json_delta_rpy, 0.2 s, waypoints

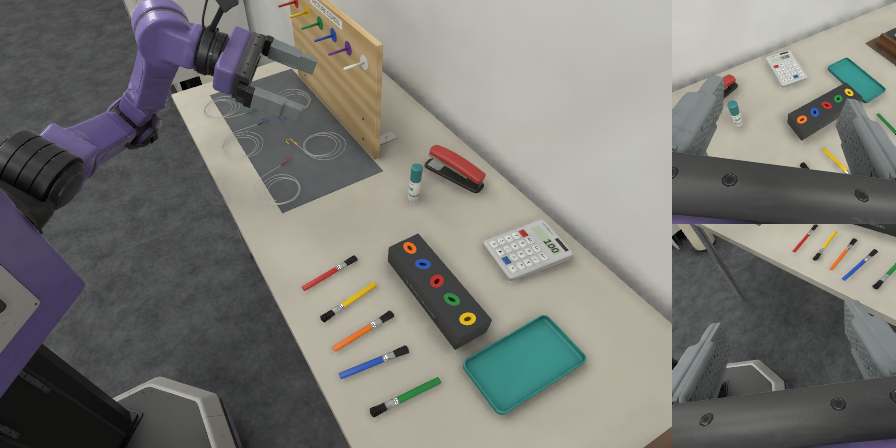R 432 -100 276, -6 87 -48, 100 4 -5, 94. L 413 471 366, 90 17 -40, 12 -98 -14, 94. Camera 657 -79 752, -22 60 -77, 96 29 -5

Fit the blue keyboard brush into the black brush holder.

{"right": {"position": {"x": 0.1, "y": 0.0, "z": -18.0}}, "left": {"position": {"x": 0.1, "y": 0.1, "z": -18.9}}}
